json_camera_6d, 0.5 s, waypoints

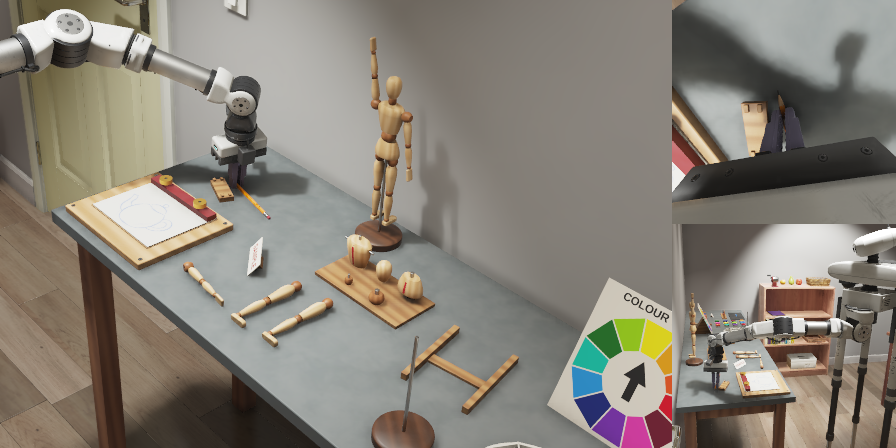R -220 -94 2044, -14 75 64, 85 -25 47, 6. Base. Camera 1056, 6 -84 -54
{"arm": {"position": [-0.220, -0.094, 2.044], "rotation": [-0.513, -0.609, 0.605, 0.848, -0.248, 0.468], "gripper": 0.006}, "base": [0.000, 0.000, 0.000]}

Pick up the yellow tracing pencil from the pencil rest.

{"arm": {"position": [-0.224, -0.147, 1.998], "rotation": [-0.075, -0.714, 0.696, 0.993, 0.011, 0.117], "gripper": 0.000}, "base": [0.000, 0.000, 0.000]}
